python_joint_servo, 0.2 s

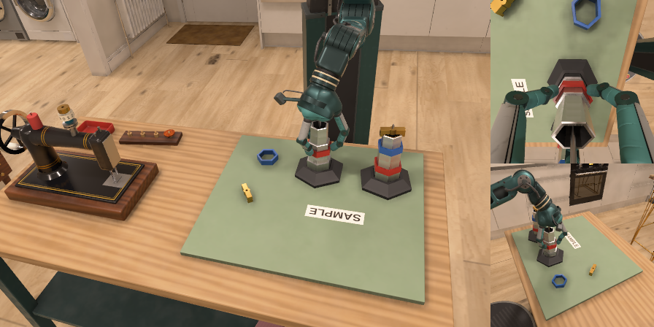R joints 21 -4 112 -19 -72 -152, 377 -150 102, -1 -1 -100, -66 75 0, 51, tips 0 -33 152, 30 17 152, -29 17 152. Torso joints 795. Base. Camera 1161 -284 713, -77 -5 -64, 3 99 -11
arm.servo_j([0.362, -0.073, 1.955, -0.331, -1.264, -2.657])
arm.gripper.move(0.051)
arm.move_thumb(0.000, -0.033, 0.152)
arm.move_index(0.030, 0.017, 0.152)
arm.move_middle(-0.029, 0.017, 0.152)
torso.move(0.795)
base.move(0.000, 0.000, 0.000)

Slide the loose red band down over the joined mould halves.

arm.servo_j([0.361, -0.080, 1.921, -0.337, -1.222, -2.641])
arm.gripper.move(0.036)
arm.move_thumb(0.000, -0.009, 0.143)
arm.move_index(0.001, 0.000, 0.137)
arm.move_middle(-0.001, 0.001, 0.137)
